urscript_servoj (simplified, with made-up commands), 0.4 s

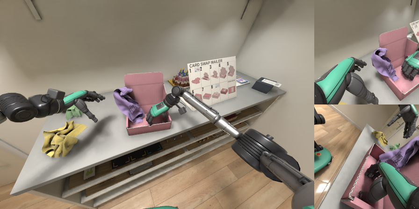R joints 57 25 -48 76 82 -80 -63, 527 -55 17, 2 1 -100, -10 99 0, 50, tips 15 14 124, 21 79 125, 4 79 125, -12 80 122, -28 82 109. L joints 35 78 -31 124 65 -38 50, 513 210 169, 19 -48 -86, -97 3 -23, 96, tips 15 12 123, 21 -104 125, 4 -106 126, -12 -99 123, -29 -97 106. Torso joints 231. Base. Head -6 33. Camera 147 -9 491, 75 -8 -66, -10 -99 1
right: servoj([0.9929, 0.4387, -0.8457, 1.3333, 1.4242, -1.3889, -1.0911])
right: rq_move(122)
right: set_thumb([0.015, 0.014, 0.124])
right: set_index([0.021, 0.079, 0.125])
right: set_middle([0.004, 0.079, 0.125])
right: set_ring([-0.012, 0.080, 0.122])
right: set_little([-0.028, 0.082, 0.109])
left: servoj([0.6126, 1.3636, -0.5418, 2.1565, 1.1366, -0.6548, 0.8792])
left: rq_move(0)
left: set_thumb([0.015, 0.012, 0.123])
left: set_index([0.021, -0.104, 0.125])
left: set_middle([0.004, -0.106, 0.126])
left: set_ring([-0.012, -0.099, 0.123])
left: set_little([-0.029, -0.097, 0.106])
set_torso([0.231])
set_base([0.000, 0.000, 0.0000])
set_head([-0.1017, 0.5789])

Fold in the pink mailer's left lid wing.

right: servoj([0.9853, 0.4302, -0.8542, 1.3096, 1.4158, -1.3777, -1.1091])
right: set_thumb([0.013, 0.016, 0.125])
right: set_index([0.021, 0.082, 0.125])
right: set_ring([-0.013, 0.081, 0.122])
left: servoj([0.6319, 1.2910, -0.5492, 2.0790, 1.1529, -0.6604, 0.8696])
left: rq_move(50)
left: set_thumb([0.015, -0.005, 0.124])
left: set_index([0.021, -0.092, 0.125])
left: set_middle([0.004, -0.095, 0.126])
left: set_ring([-0.012, -0.094, 0.121])
left: set_little([-0.028, -0.094, 0.107])
set_base([0.000, 0.000, -0.0001])
set_head([-0.0993, 0.5791])
